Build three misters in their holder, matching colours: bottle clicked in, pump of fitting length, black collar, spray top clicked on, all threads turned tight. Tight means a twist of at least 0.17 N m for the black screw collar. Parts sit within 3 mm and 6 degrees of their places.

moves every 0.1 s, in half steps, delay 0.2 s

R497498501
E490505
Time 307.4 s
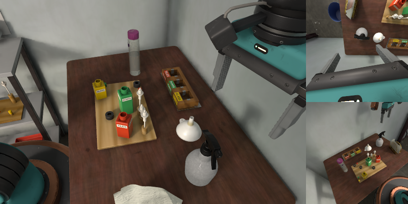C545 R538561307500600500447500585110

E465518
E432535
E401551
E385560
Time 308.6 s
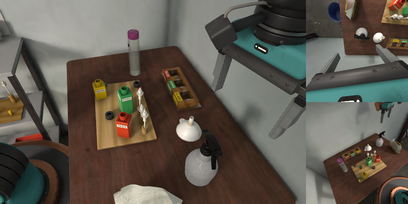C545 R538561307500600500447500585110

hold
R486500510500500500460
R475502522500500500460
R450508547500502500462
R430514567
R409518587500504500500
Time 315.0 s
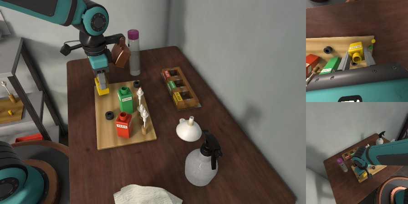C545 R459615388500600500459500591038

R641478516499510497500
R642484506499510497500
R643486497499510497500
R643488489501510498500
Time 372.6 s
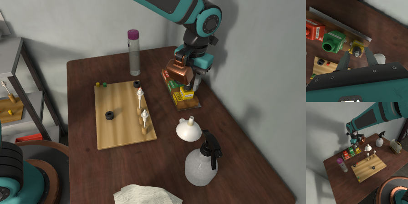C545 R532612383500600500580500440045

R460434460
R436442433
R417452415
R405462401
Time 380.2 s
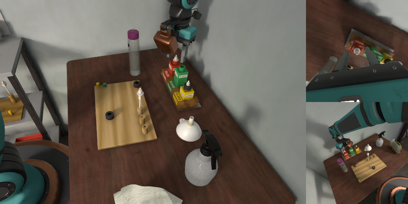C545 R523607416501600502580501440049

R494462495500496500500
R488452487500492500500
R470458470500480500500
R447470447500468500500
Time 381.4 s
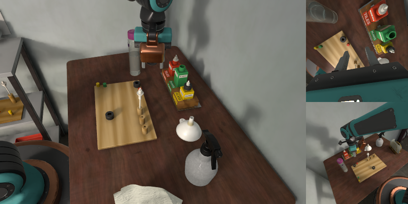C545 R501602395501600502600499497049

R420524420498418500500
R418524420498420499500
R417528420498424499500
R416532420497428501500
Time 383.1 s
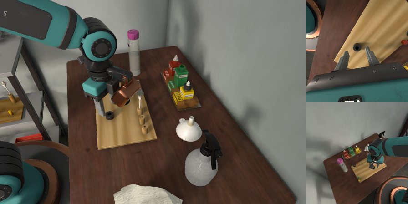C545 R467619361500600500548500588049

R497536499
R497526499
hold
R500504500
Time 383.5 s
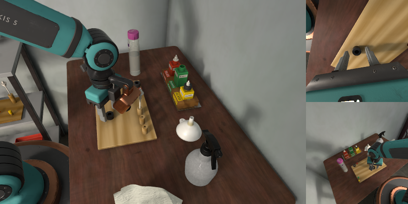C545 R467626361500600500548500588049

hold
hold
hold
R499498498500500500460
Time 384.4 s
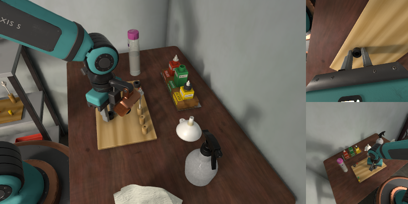C545 R467628361500600500548500588026

R501468502
R509438509
R517414518500496500500
R534408534500476500500
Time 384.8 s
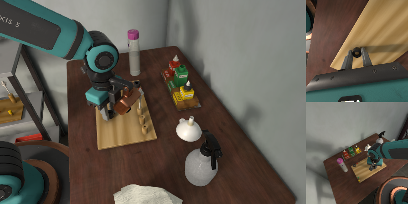C545 R467626361500600500548500588026

R545416546500452500500
R555434553500430500500
R557448557500418500500
R557460555500410500500
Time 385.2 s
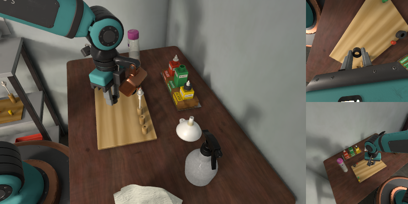C545 R472612366500600500537500593026

R554470555500406500500
R554478554502404500500
R553482552502402500500
R552484551502400501500
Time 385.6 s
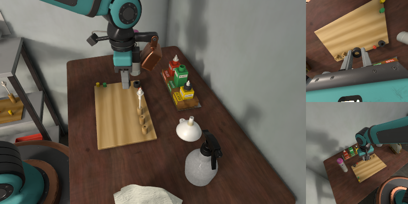C545 R482604376500600499486501599026

R550484549501400498500
R549486549501400498500
R551486548500398500500
R551486549500398500500
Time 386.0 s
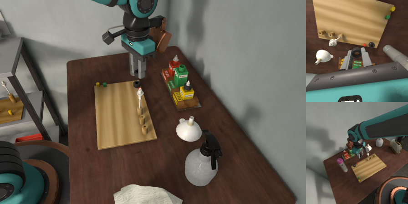C545 R491602385500600500433500574026

R551486551500398500500
R550486551500400500500
R553486551500402500500
R556486554502404500500
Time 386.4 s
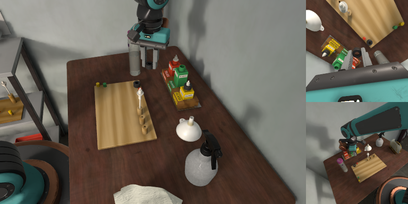C545 R500599394500600500403500523026

R558488556502406500500
R561490560500408500500
R563494561500416500500
R561500560500430500500
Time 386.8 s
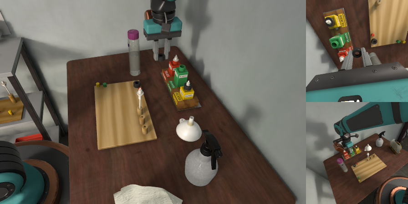C545 R510597403500600500406500465026

R555508554500448500500
R538514539500470500500
R522518523501486499500
R509512510
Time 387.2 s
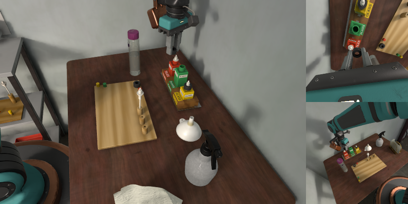C545 R520597413500600500430500428026

hold
hold
hold
R499506498500488500500
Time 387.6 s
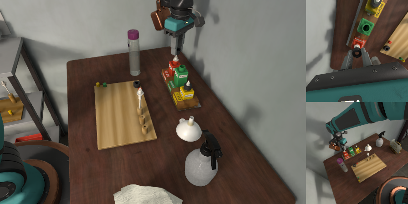C545 R523600417500600500435500424026

R499514498500474500500
R499522498500456500500
R499522498500444500500
R499520498500436500500
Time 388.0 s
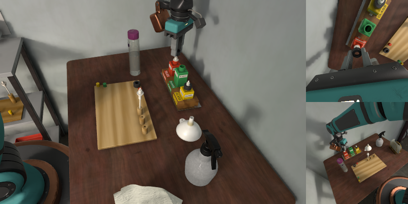C545 R523602417500600500442500419026

R499516498500432500500
R499512498500432500500
R499510498500436500500
R500508498500438500500
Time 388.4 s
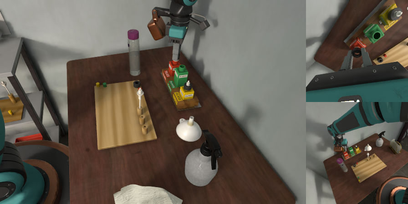C545 R523606417500600500476500403026

R498508498500440500500
R498508500500442500500
R498510500500448500500
R500510500500458500500
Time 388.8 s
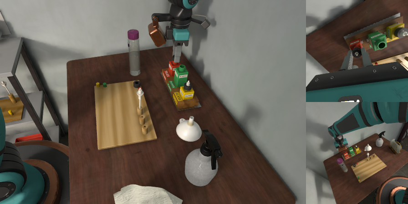C545 R523608416500600500514500401026

R501508498500468500500
R499504497
R499502497500492500500
hold
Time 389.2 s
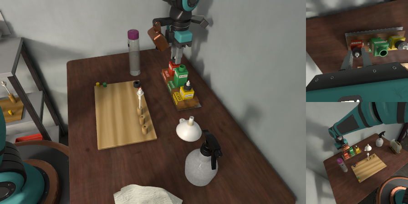C545 R523609417500600500537500407026

hold
R498502499500522500500
R498502499500550500500
R498500499500588500500
R499502498500616500500
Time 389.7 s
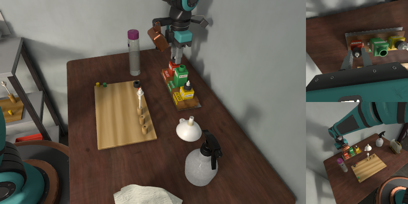C545 R523609417500600500533500406026

R500502498500632500500
R500502498502638500500
R500502498502640500500
R499502498500640500500
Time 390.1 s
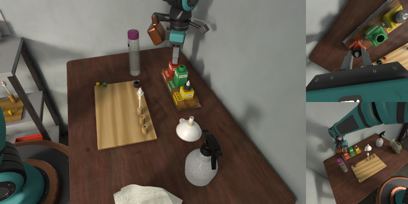C545 R523609417500600500468500405026

R499502498500640500500
R499502499500640500500
R498502499501640498500
R501502498500640500500
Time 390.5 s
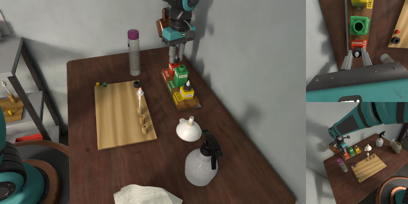C545 R523609417500600500413500450026

R500502498500640500500
R500502498500640500500
R499502498499640498500
R499502498499640498500
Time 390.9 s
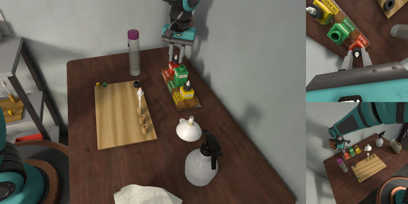C545 R523609417499600500408499539026

R499502498499640498500
R498502499500640500500
R499502497500640500500
R500502498500640500500
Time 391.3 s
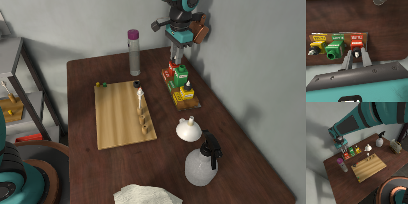C545 R523610417500600500466500594026

R500502498498640500500
R500502498498640500500
R499502498500640500500
R499502498500640500500
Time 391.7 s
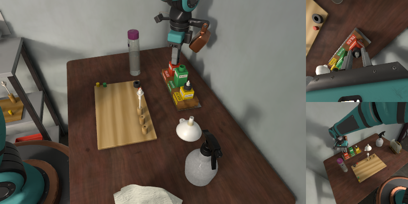C545 R523610417500600500545500589026

R499502499500640500500
R499502497499640502500
R499502497500640500500
R500502498500638500500
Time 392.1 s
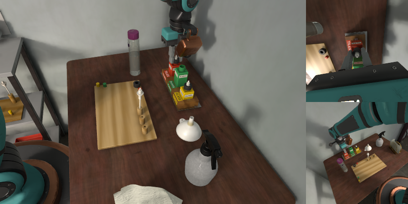C545 R523610417500600500596500527026

R500502498500620500500
R500502498500596502500
R499502498500560500500
hold
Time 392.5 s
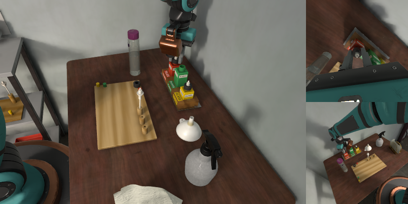C545 R523610417500600500589500454026

hold
hold
hold
R499502498500502500515
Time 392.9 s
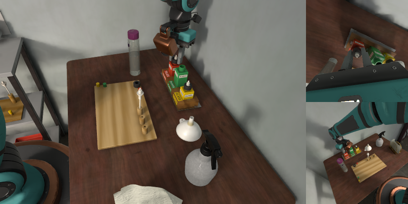C545 R523610417500600500578500438026

hold
hold
hold
R499496498500496500500
R499496498500474500500
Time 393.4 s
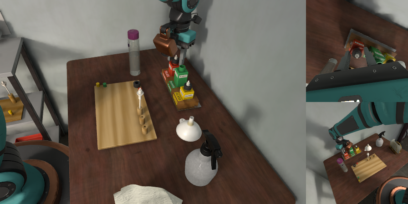C545 R523610417500600500578500437041

R499494498500446500500
R499496498500410500500
R499496498500384500500
R500498500500368500500
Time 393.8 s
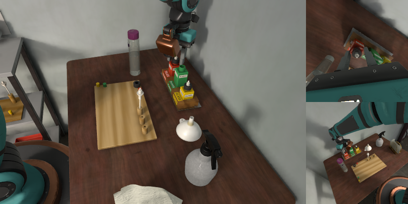C545 R523610416500600500589500454041

R500496500500362500500
R498496500500362500500
R498498498500362500500
R498498499500360500500
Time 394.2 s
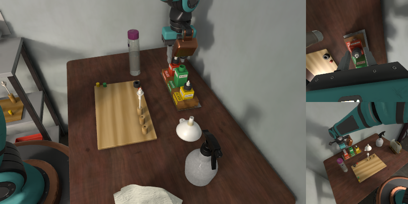C545 R523610417500600500596500529041

R498498499500360500500
R499498499501360499500
R499498498502362499500
R499496498500362500500
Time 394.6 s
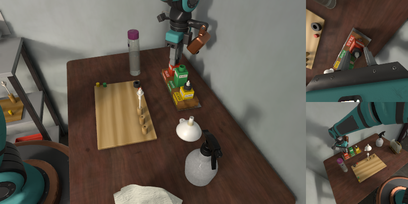C545 R523610417500600499543501590041

R498496498500362500500
R498498498500360500500
R499498498502360501500
R499498497500360500500
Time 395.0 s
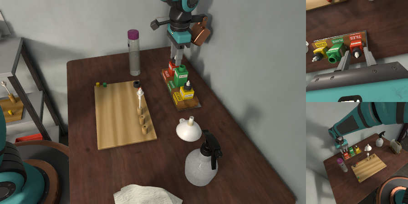C545 R523610417500600500463500593041

R498498499500360500500
R499498498500362500500
R500496500500362500500
R500496498500362500500
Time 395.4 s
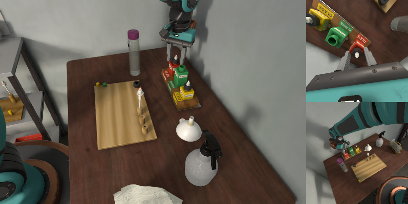C545 R523610416500600500406500534041

R500496500500360500500
R500498498500360502500
R500498500499360502500
R498498499500364500500
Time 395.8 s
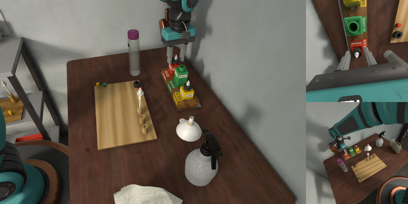C545 R523610416501600500411500454041

R499498499500378500500
R499498498500400500500
R499498498500436500500
R500498500500468500500
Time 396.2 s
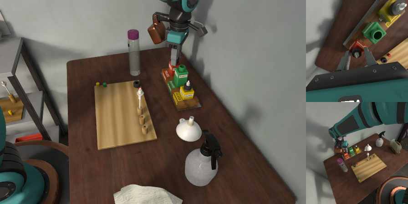C545 R523610416500600500469500405041

hold
hold
hold
R498498498500500500485
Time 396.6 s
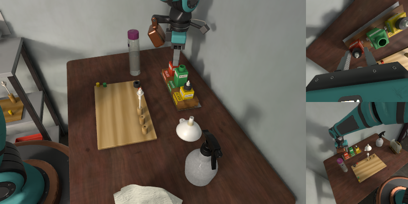C545 R523610417500600500490500401041

hold
hold
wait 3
R500496498500504500500
R500496498500524500500
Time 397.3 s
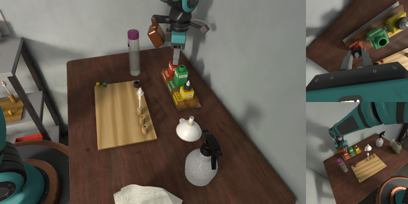C545 R523610417500600500490500401027

R498496498500552500500
R498496498500588500500
R498496499500616500500
R499496498500632500500
